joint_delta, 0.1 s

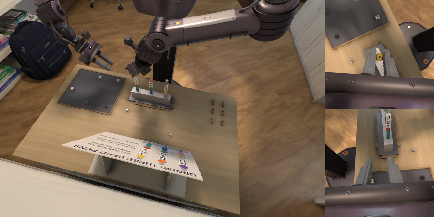R joints 91 92 -126 123 -37 27 -152, 305 -205 229, 0 77 -64, 100 0 0, 28. L joints 91 24 -108 111 -48 12 -123, 334 -64 253, -25 -44 -86, -87 50 0, 13. Torso joints 737. Base. Camera 799 142 786, -50 -7 -86, -22 97 5

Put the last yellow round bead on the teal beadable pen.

L494498495495504496495487 B500500500
